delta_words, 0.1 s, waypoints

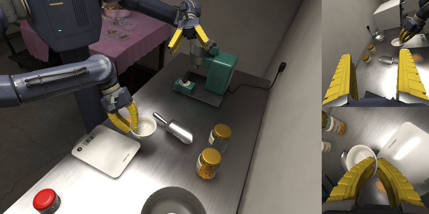R -78 558 462, 41 86 -29, -91 40 -12, 3. L 128 352 702, -8 30 -95, -95 28 16, 110. Camera 660, 4 69 72, 100 -5 0

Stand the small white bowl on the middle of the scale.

R left 53 up 1 near 19 cw 1 close 3 L right 0 tipaway 0
